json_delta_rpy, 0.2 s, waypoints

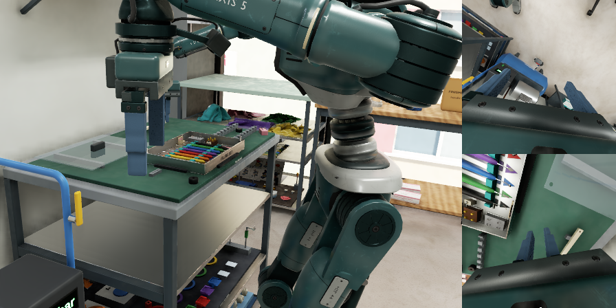R 485 -371 931, 0 1 -100, 98 21 0, 21. L 360 478 1089, 0 0 -100, 0 100 0, 110. Base. Camera 255 996 1251, 0 -95 -30, -100 -2 4

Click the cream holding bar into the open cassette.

{"right": {"position": {"x": 32.3, "y": -55.0, "z": -0.3}, "rotation": {"roll": -0.3, "pitch": 0.0, "yaw": -16.3}}, "left": {"position": {"x": 0.1, "y": 0.1, "z": -0.1}}}
